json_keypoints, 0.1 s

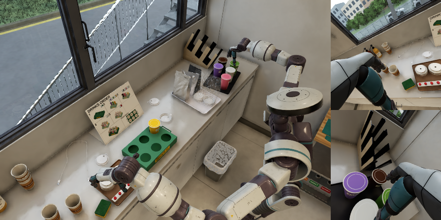R 388 -1016 202, -1 0 -100, 46 -89 -1, 116, tips 21 -10 153, 30 126 155, 6 126 155. L 841 538 420, 0 0 -100, -100 0 0, 119, tips 22 14 152, 30 -130 154, 6 -130 154. Base. Camera 431 1090 1579, 18 -68 -71, -96 -27 1
{"right": {"points": [389.3, -1016.4, 322.3, 356.5, -955.5, 202.9, 418.6, -1076.6, 201.7], "thumb": [21.4, -10.2, 152.9], "index": [29.7, 126.3, 154.7], "middle": [5.6, 126.1, 154.8]}, "left": {"points": [841.3, 538.2, 540.5, 771.3, 538.1, 420.8, 910.3, 537.8, 420.2], "thumb": [21.5, 13.6, 151.9], "index": [29.9, -129.6, 153.6], "middle": [5.8, -130.1, 154.5]}, "base": [0.0, 0.0, 0.000]}

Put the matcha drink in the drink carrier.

{"right": {"points": [367.7, -1058.1, 302.5, 337.3, -997.4, 182.6, 396.3, -1119.4, 182.4], "thumb": [21.4, -10.4, 152.9], "index": [29.6, 125.9, 154.7], "middle": [5.6, 126.1, 154.7]}, "left": {"points": [841.6, 538.1, 541.1, 771.6, 538.0, 421.4, 910.6, 537.7, 420.9]}, "base": [-0.1, -0.1, 0.000]}
